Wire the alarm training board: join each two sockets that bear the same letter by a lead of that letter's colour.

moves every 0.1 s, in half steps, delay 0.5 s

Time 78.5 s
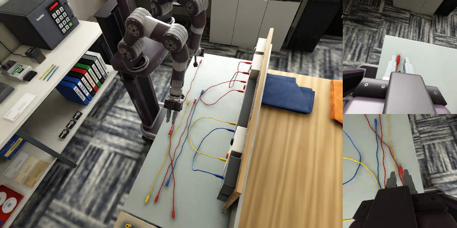C557 R474733389476577440407500537023e490621423 L527733525524576560593501463023e517621484

hold
L497500501
hold
hold
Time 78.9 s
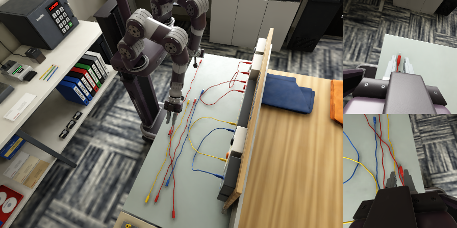C557 R473736388476577440407500537023e491623422 L527735526524577560593500463023e518623484

hold
R498506499 L499504502
R495516496500498500500 L500514504
R492532489500494500500 L502528505
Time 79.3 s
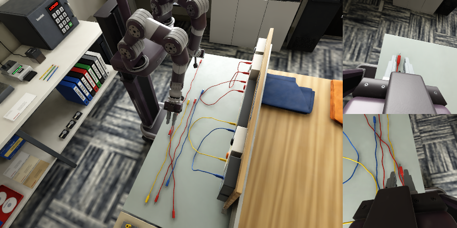C557 R473736388476577440407500537023e490623422 L527736526524577560593500463023e518624484

R491544487500490500500 L501538507
R488550488501492498500 L501544507
R489544490499494497500 L503542508500502500500
R483526498 L501532507
R479508507 L499520506
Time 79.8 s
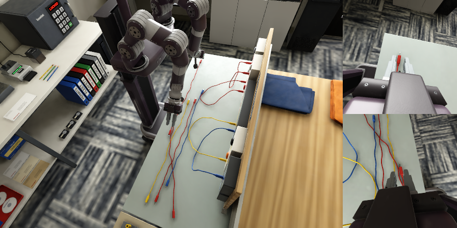C557 R473738387477577440407500536023e490625421 L527738526524577560593500463023e519625484

R477498511 L498512504498500499500
R480496508 L499510502
R492498503 L499508502
R503502499 L499506502
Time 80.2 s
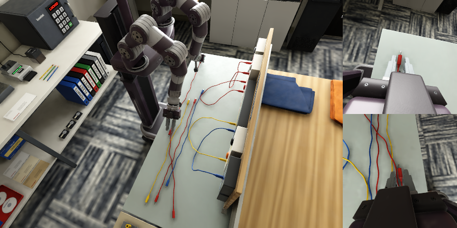C557 R471748384480577439405500531023e489635417 L528747527524576560593501462023e521635484

R505506498 L500504500
R504508502
R501508503
R499506502
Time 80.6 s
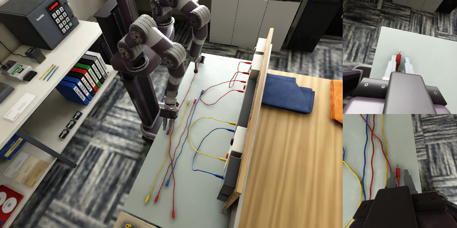C557 R466749386480576439405500531023e487637416 L528750528524576560593500462023e521638484

hold
hold
hold
R499498502
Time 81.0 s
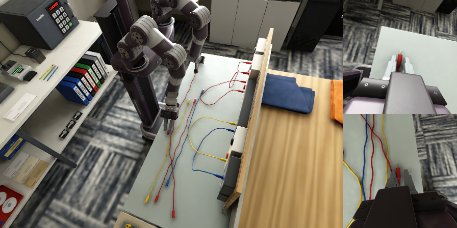C557 R467750385480576439405500531023e488638416 L528750528524576560593500462023e521639484

R498496499
R497496496
R496496494
R497500496
R498504499
hold
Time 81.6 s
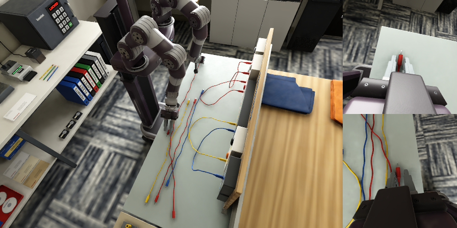C557 R467751385480576439405501531023e488639416 L528750528524576560593500462023e521639484

hold
hold
R499502502502500501477 L500504500498500499477
hold
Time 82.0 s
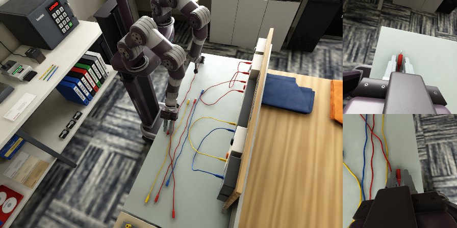C557 R467750384480577439405500531023e487639415 L528750528524576560593501462023e521639484

hold
hold
R496498503 L503500499
R497490505500500500500 L503490499
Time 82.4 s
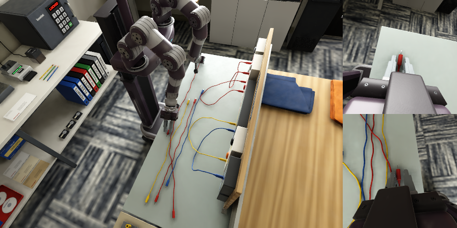C557 R467751384480576438405501531023e487639415 L528750528524576560593500462023e521639484

R501472507 L502474496497502496500
R505452513499498497500 L500456491498506495500
R518440527499492497500 L506448487496514494500
R537436543497482496500 L517454484496524494500
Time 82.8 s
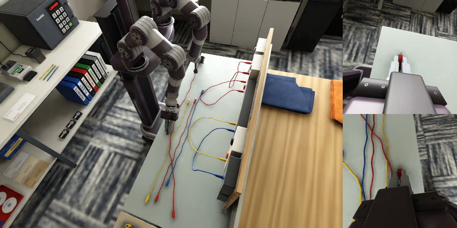C557 R467751384480577439405500531011e487639415 L527750528524576560593500462011e521639484

R557438557498474495500 L527464482496530494500
R568444566498468495500 L530472484496532494500
R571446570498466495500 L531478482496534494500
R571448570499466493500 L529480481496536494500
